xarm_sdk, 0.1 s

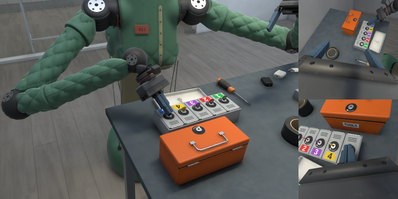R 654 -49 84, 60 44 -66, 60 -80 1, 1. L 620 355 332, 45 -62 -65, -88 -41 -23, 110. Camera 1327 -270 606, -81 18 -56, 22 98 1
right.set_servo_cartesian([653.9, -48.5, 83.7, 179.4, -48.3, 37.3])
right.set_gripper_position(5)
left.set_servo_cartesian([620.5, 355.4, 332.5, -160.6, -46.7, -79.7])
left.set_gripper_position(850)

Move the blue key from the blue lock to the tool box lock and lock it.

right.set_servo_cartesian([654.1, -47.7, 83.3, 180.1, -48.2, 26.8])
right.set_gripper_position(0)
left.set_servo_cartesian([620.6, 355.4, 332.5, -160.5, -46.7, -79.8])
